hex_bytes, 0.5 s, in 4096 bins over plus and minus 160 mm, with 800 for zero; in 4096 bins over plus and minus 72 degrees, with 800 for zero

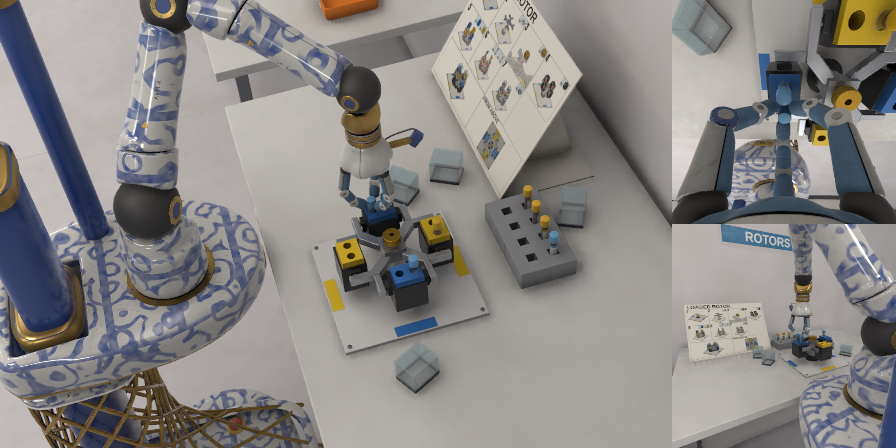R -84 1317 1283, 0 100 0, -25 0 -97, 18, tips 0 -18 146, 14 8 146, -15 8 146. Base. Camera 2358, -8 73 68, 99 11 0

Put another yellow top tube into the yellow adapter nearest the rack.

8047FE6F3800800800D2B8007E780D81681B80D7F081A80C800800800
